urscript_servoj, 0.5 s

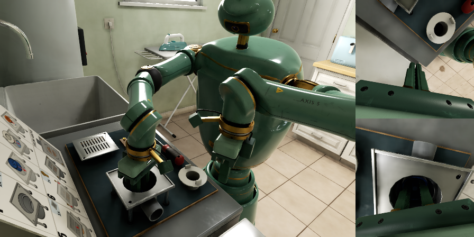R joints 98 -15 -84 48 -137 114 91, 552 111 42, 1 -1 -100, 91 41 1, 22. L joints 132 61 -106 127 142 -109 35, 409 255 136, 1 1 -100, -90 -43 -1, 3. Torso joints 231. Base. Camera 754 494 499, -55 -68 -48, -81 59 8
servoj([1.7189, -0.2698, -1.4579, 0.8354, -2.3845, 1.9846, 1.5910]) # right
rq_move(204) # right
servoj([2.3112, 1.0578, -1.8567, 2.2190, 2.4712, -1.9023, 0.6088]) # left
rq_move(249) # left
set_torso([0.231])
set_base([0.000, 0.000, 0.0000])

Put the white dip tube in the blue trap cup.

servoj([1.7830, -0.2592, -1.4507, 0.8540, -2.3589, 2.0374, 1.5738]) # right
servoj([2.3104, 1.0509, -1.8540, 2.2188, 2.4732, -1.9009, 0.6057]) # left
rq_move(240) # left
set_base([0.000, 0.000, 0.0001])
